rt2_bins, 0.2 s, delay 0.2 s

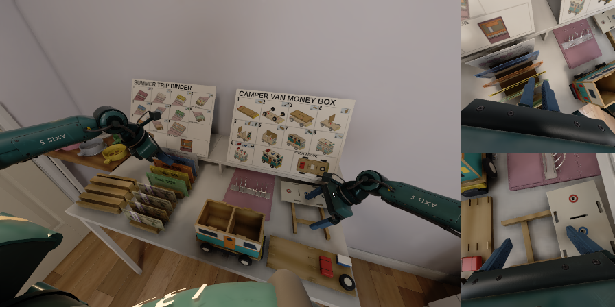R 515 -158 37, -3 54 -84, 100 7 1, 110. L 469 353 192, 38 -30 -87, -59 -81 2, 16. Base. Head 16 39. Camera 112 24 567, 75 22 -62, 28 -96 0

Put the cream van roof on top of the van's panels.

0 114 127 128 128 128 128 1 128 128 128 128 128 128 218 128 128 128 128 128
